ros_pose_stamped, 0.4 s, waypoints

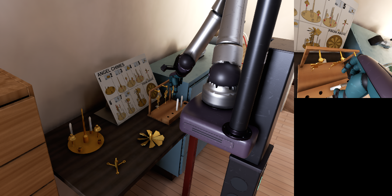R 377 -183 162, 0 1 -100, 76 -65 0, 28, tips 16 17 124, 15 76 125, 6 44 74, -10 40 66, -21 39 60. Base. Camera -196 796 740, 53 -69 -49, -79 -62 2
pose: {position: {x: 0.3773, y: -0.1833, z: 0.1623}, orientation: {x: -0.907, y: -0.420, z: -0.001, w: 0.003}}
gripper: {position: 0.0279}
thumb: {thumb_x: 0.0156, thumb_y: 0.0171, thumb_z: 0.1243}
index: {index_x: 0.0152, index_y: 0.0762, index_z: 0.1254}
middle: {middle_x: 0.0064, middle_y: 0.0437, middle_z: 0.0741}
ring: {ring_x: -0.0096, ring_y: 0.0405, ring_z: 0.0663}
little: {little_x: -0.0213, little_y: 0.0387, little_z: 0.0597}
base: {forward: 0.0000, left: 0.0000, turn_left: 0.000}

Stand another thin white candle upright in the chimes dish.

pose: {position: {x: 0.3596, y: -0.2136, z: 0.1250}, orientation: {x: -0.923, y: -0.384, z: 0.001, w: 0.000}}
gripper: {position: 0.0280}
thumb: {thumb_x: 0.0157, thumb_y: 0.0171, thumb_z: 0.1243}
index: {index_x: 0.0153, index_y: 0.0769, index_z: 0.1256}
middle: {middle_x: 0.0064, middle_y: 0.0439, middle_z: 0.0733}
ring: {ring_x: -0.0096, ring_y: 0.0406, ring_z: 0.0655}
little: {little_x: -0.0211, little_y: 0.0387, little_z: 0.0598}
base: {forward: -0.0001, left: -0.0001, turn_left: 0.000}
